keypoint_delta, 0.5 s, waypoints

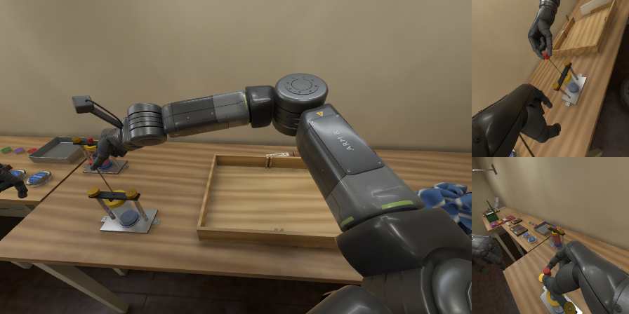R -359 309 352, -65 69 -32, -45 -1 90, 4, tips 15 33 124, 16 59 125, 7 45 63, -10 43 56, -22 41 51. L -522 342 256, 0 100 1, -63 1 -78, 22, tips 15 -21 124, 15 -73 125, 6 -43 74, -10 -40 66, -22 -40 59. Base. Head -27 39. Camera 578, 0 64 77, 100 0 0

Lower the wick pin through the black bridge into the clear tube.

R500577500497500505501500497t501514495i502488495m500500500r500500500l500500500 L500500500497500496503500504t500500500i500500500m500500499r500500500l500500500 B500500500 E501500
